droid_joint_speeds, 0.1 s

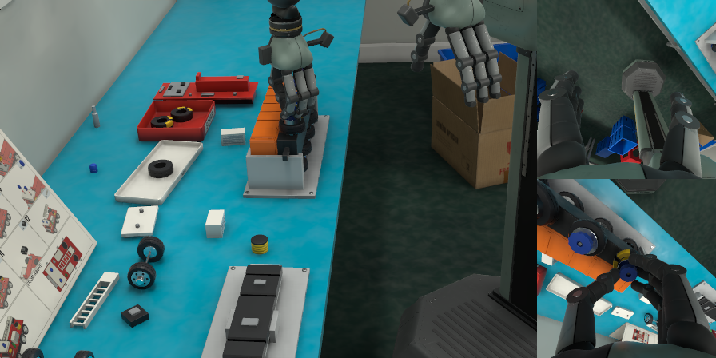R joints 119 25 -120 110 -66 18 79, 495 -118 160, 1 0 -100, -6 100 0, 22, tips 0 -18 144, 23 12 145, 0 22 147, -23 13 144. L joints -27 137 50 124 -74 39 -109, 420 243 318, 0 0 -100, 0 -100 0, 126, tips 0 76 145, 23 -74 147, 0 -74 147, -23 -74 147. Torso joints 687. Base. Camera 1194 1143 808, -40 -78 -49, -87 49 -7

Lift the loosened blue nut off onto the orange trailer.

[0.13, -0.07, -0.17, 0.02, 0.17, 0.06, -1.95, 0.94, 0.000, 0.000, 0.000, 0.000, 0.000, 0.000, 0.000, 0.000, 0.000, 0.000, 0.000, 0.000, 0.00, 0.00, 0.00, 0.00, 0.00, 0.00, 0.00, 0.00, 0.000, 0.000, 0.000, 0.000, 0.000, 0.000, 0.000, 0.000, 0.000, 0.000, 0.000, 0.000, 0.000, 0.000, 0.000, 0.00]
